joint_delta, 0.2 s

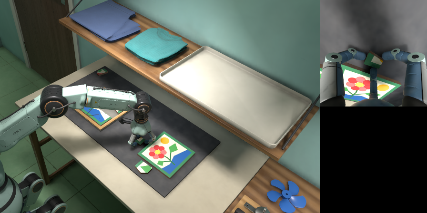R joints 37 37 56 9 76 -37, 528 -358 12, 0 1 -100, 100 -1 0, 42, tips 0 -28 133, 26 15 132, -26 15 132. Torso joints 13. Base. Camera -202 -1010 1178, 58 44 -69, 66 -75 7

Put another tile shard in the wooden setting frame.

R500500500500500500491t500505500i497498500m503498500 B500500500
